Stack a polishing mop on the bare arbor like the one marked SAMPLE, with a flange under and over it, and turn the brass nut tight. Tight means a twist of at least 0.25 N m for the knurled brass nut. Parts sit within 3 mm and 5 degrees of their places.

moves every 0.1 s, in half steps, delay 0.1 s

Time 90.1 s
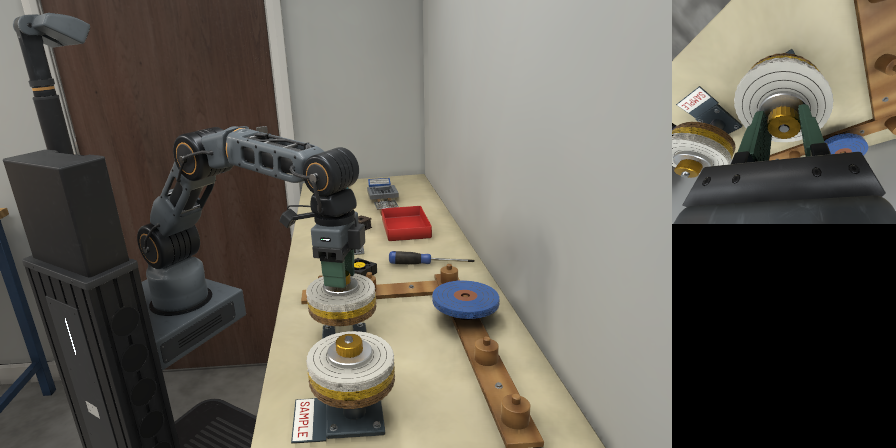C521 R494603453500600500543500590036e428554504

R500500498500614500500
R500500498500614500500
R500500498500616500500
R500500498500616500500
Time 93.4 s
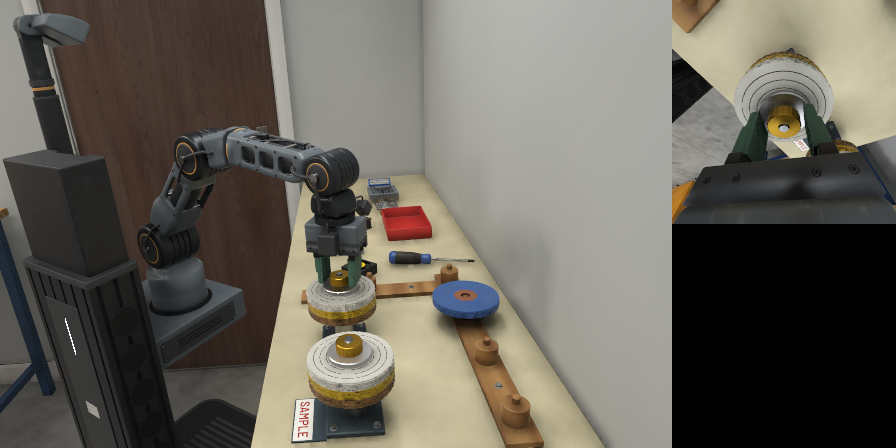C521 R494603452500600499597500476046e428554504

R500500500500386500500
R500498500500386500500
R500500500500386500500
R500500502500386500500
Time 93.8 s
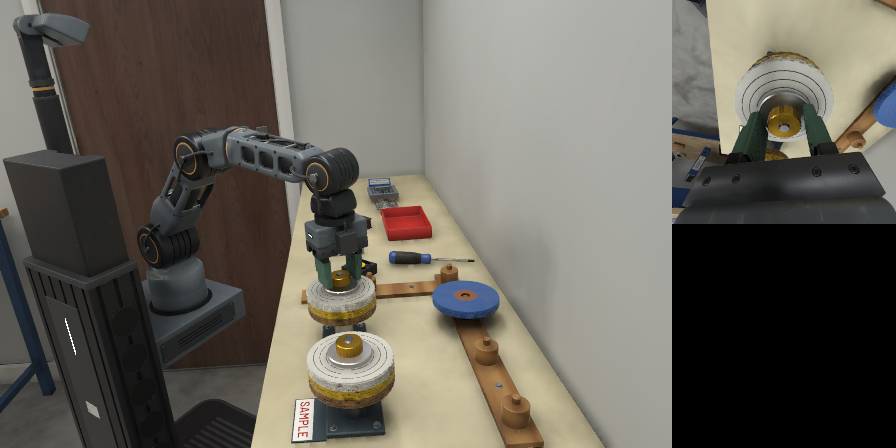C521 R494603452500600499583500555046e428554504

R500500500500384500500
R500500500500384502500
R500500500500386502500
R500500500500386500500
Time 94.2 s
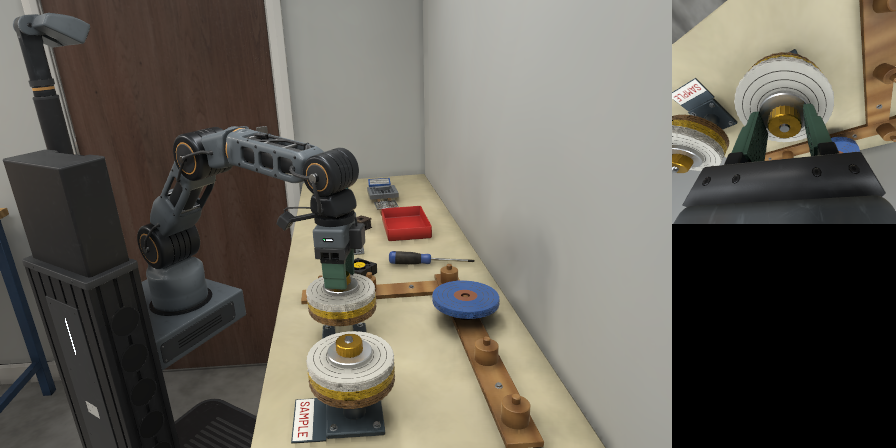C521 R494603452500600499515501599046e428554504

R500500500500386500500
R500500500500386500500
R500500500500386500500
R500500500500386500500
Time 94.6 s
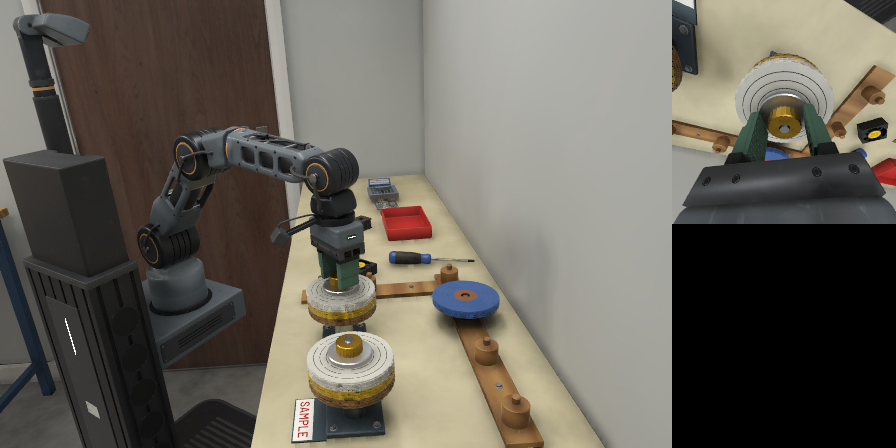C521 R494603452500600499437500578046e428554505

R500500500500386500500
R500498500500386500500
R500498500500386500500
R500500500500386500500
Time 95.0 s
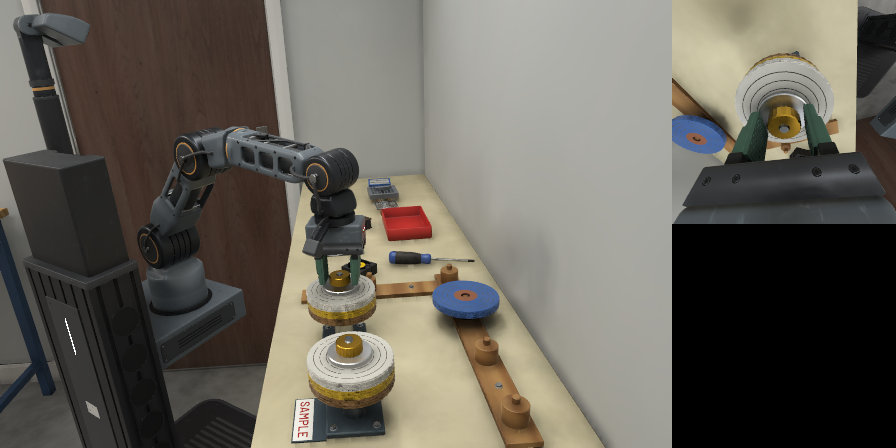C521 R494603452500600500400500506046e428554504

R500500502500392500460
R500500500500428500460
R500500500500468500460
hold
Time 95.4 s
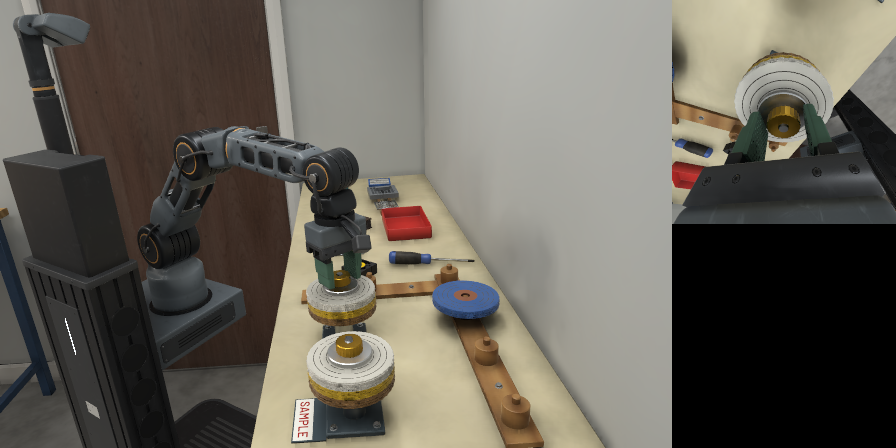C521 R494603452500600500421500439046e428554504

hold
R500500500500500500462
hold
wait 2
R500500500500546500500
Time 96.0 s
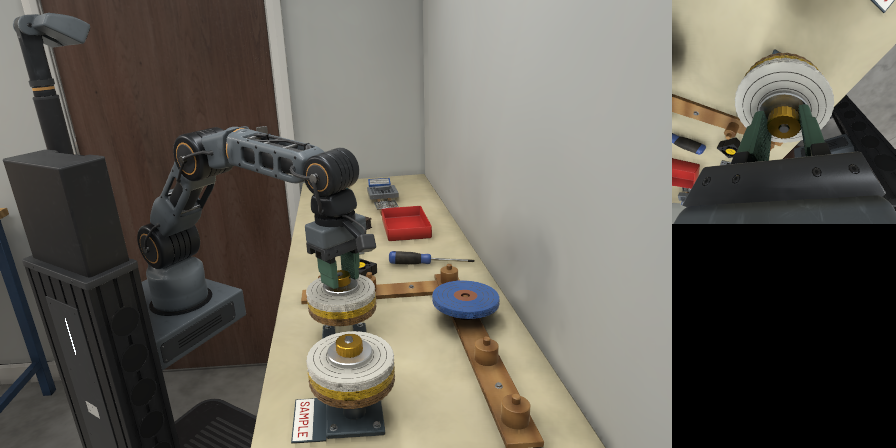C521 R494603452500600500423500436037e428554504

R500500500500592500500
R500500500500612500500
R500500500500614500500
R500500500500616500500
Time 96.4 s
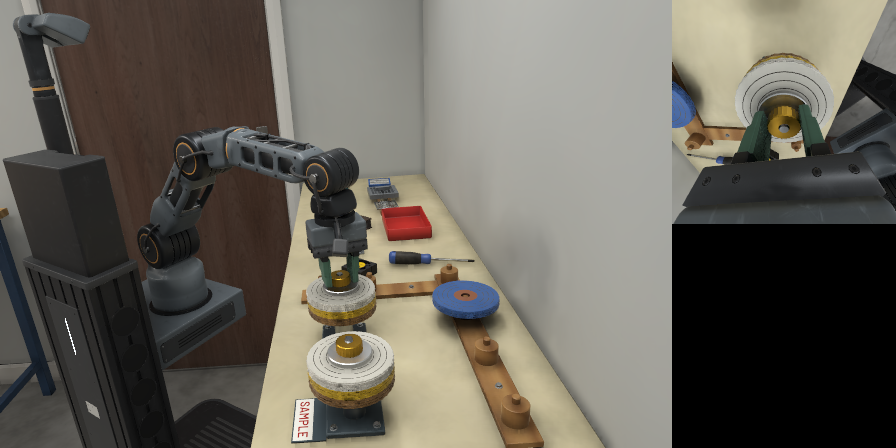C521 R494603452500600500401500484037e428554504

R500500500500614500500
R500500500500614500500
R500500500500614500500
R500500500500614500500
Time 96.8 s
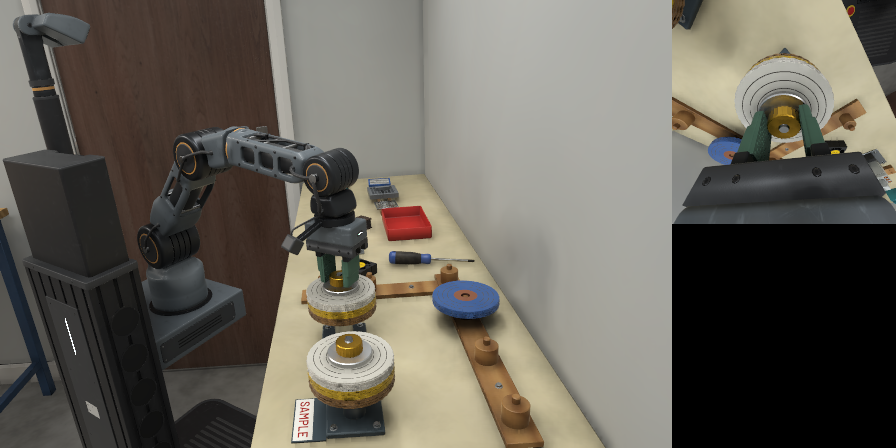C521 R494603452500600500421500562037e428554504

R500500500500614500500
R500500500500614500500
R500500500500616500500
R500500500500616500500
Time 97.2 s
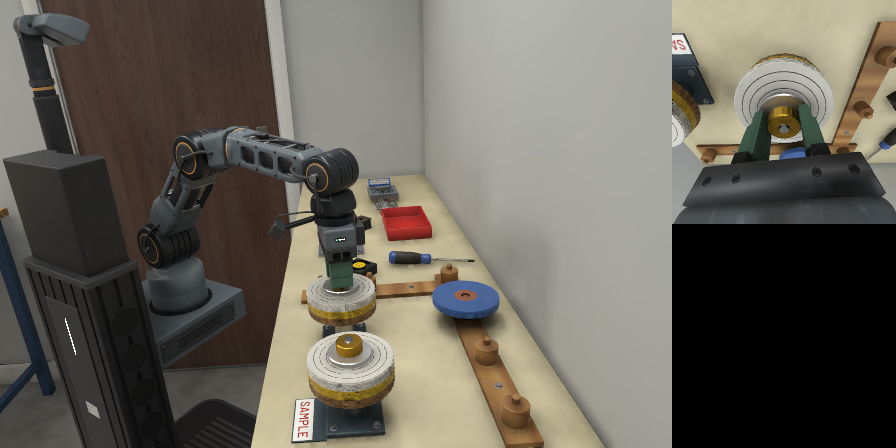C521 R494603453500600500492500600037e428554505

R500500498500614500500
R500500498500614500500
R500500498500614500500
R500500498500616500500
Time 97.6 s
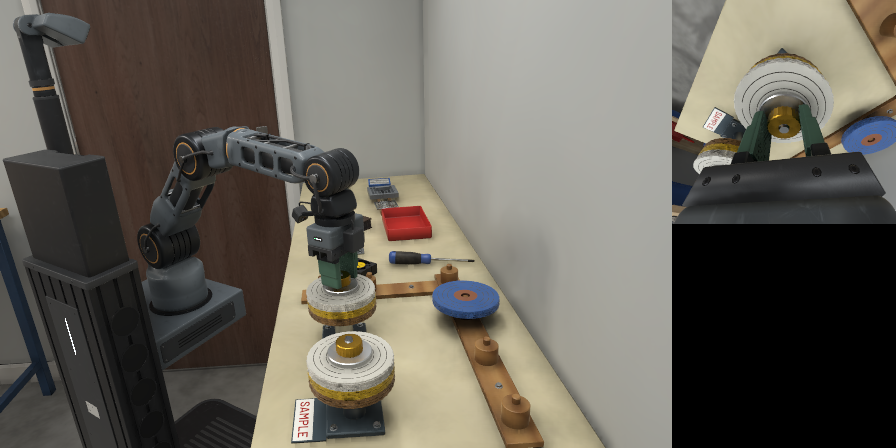C521 R494603453500600500569500573037e428554505

R500500498500614500500
R500500498500614500500
R500500498500614500500
R500500498498616500500
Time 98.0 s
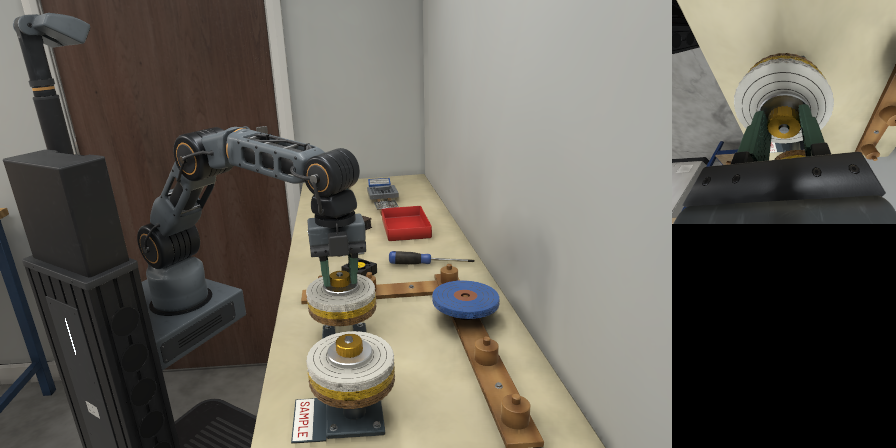C521 R494603453500600500600500498037e428554504

R500500498498616500500
R500500498500614500500
R500500500500614500500
R500500500500614500500
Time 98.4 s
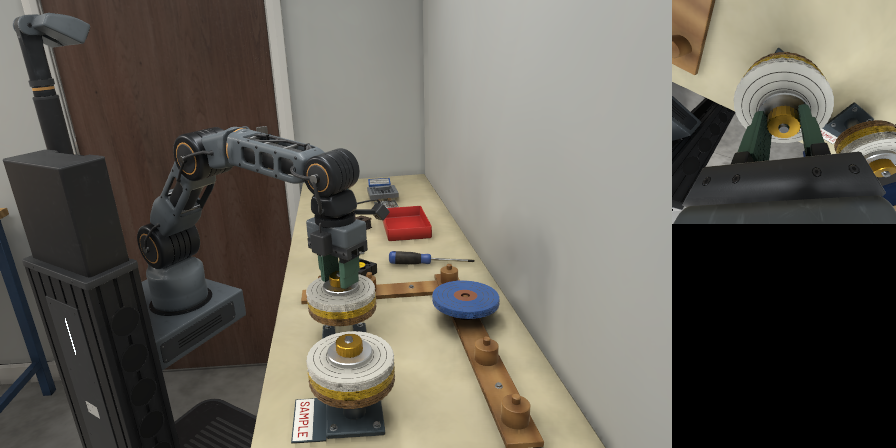C521 R494604452500600500566500425036e428554504

R500500500500614500500
R500500500500614500500
R500500498500608500510
R500500498500572500500
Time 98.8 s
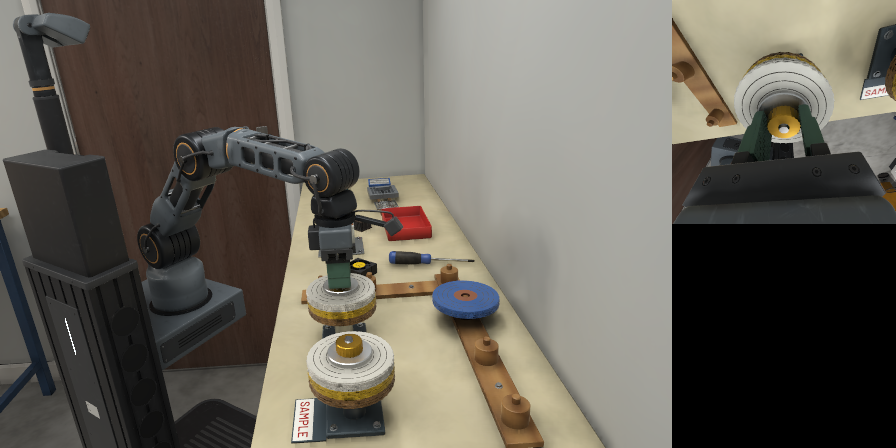C521 R494604453500600500489500401036e428554504

R500500498500532500500
R500500498500510500500
hold
hold
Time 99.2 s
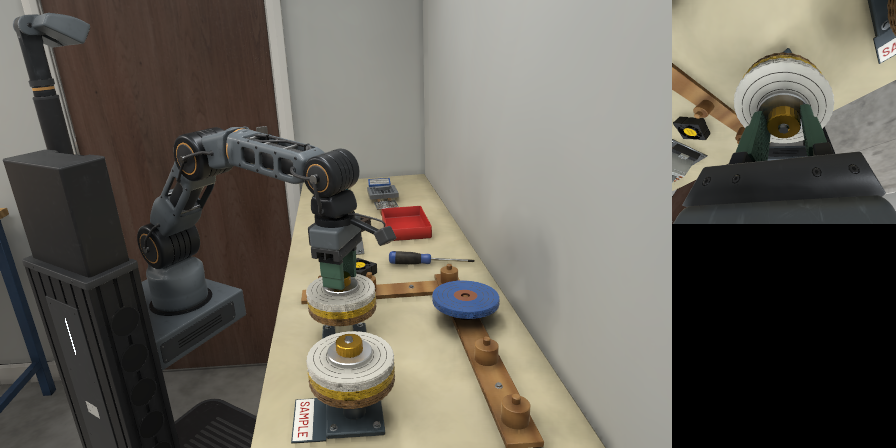C521 R494604452500600500456500410044e428554504

hold
hold
hold
R500500502500454500500
R500500502500406500500
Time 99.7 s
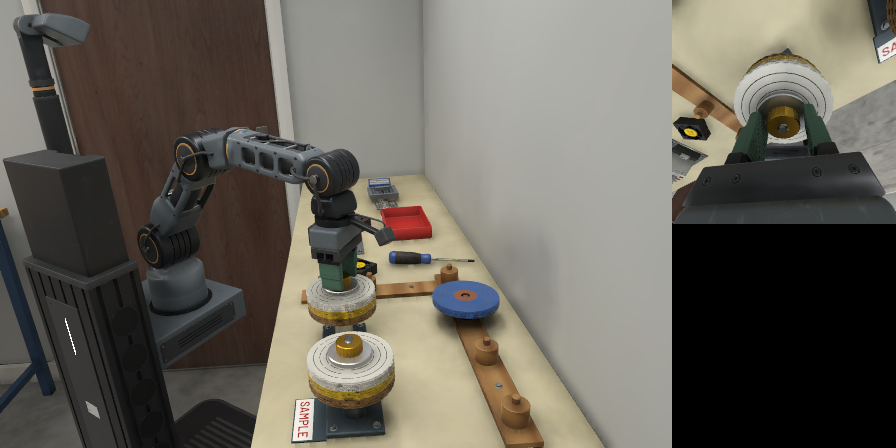C521 R494604452500600500459500409046e428554504

R500500500500386500500
R500500500500386500500
R500500500500386500500
R500498500500386500500
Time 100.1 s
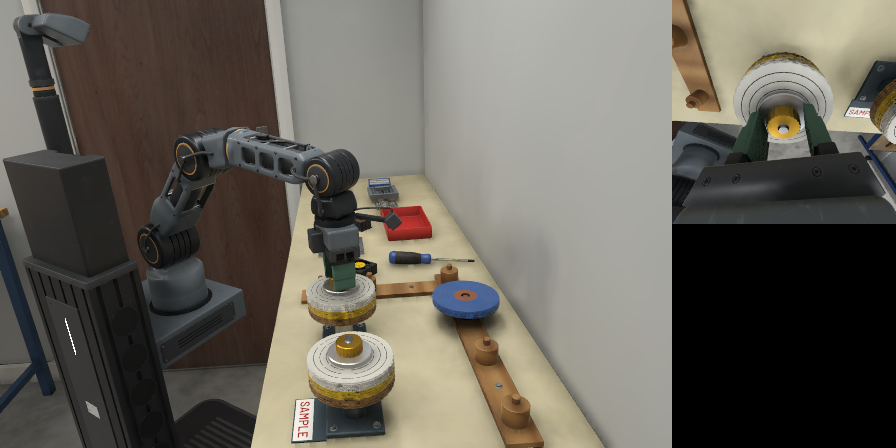C521 R494604452500600500538500408046e428554504

R500498500500386500500
R500500500500386500500
R500500500500386500500
R500500500500386500500
